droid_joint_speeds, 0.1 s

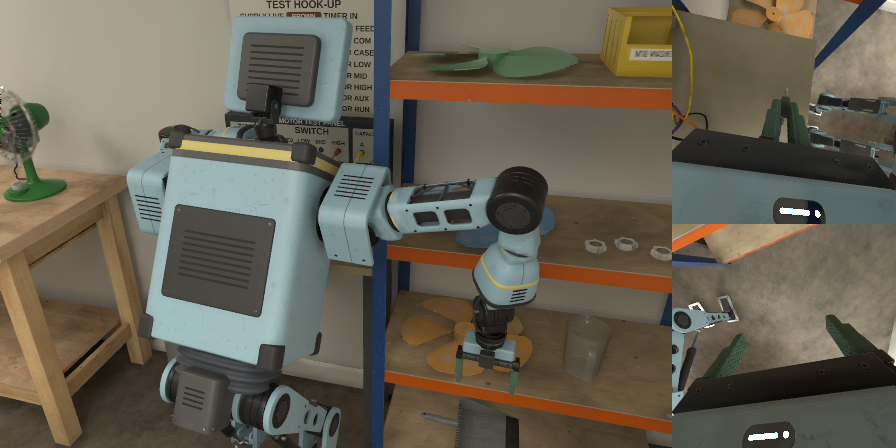R joints 50 115 -97 125 -126 19 -147, 104 -545 713, 0 -1 -100, 0 -100 1, 110. L joints 123 40 -91 126 96 -57 -3, 398 23 959, 1 -54 -84, -100 -3 0, 11. Torso joints 381. Base. Camera -914 -599 1611, 83 35 -44, 37 -93 -3

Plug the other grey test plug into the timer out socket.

[0.00, 0.00, 0.00, 0.00, 0.00, 0.00, 0.00, 0.00, 0.17, 0.70, 0.09, 0.34, -0.40, -0.08, 1.06, 1.00, 0.000, 0.000, 0.000, 0.00]
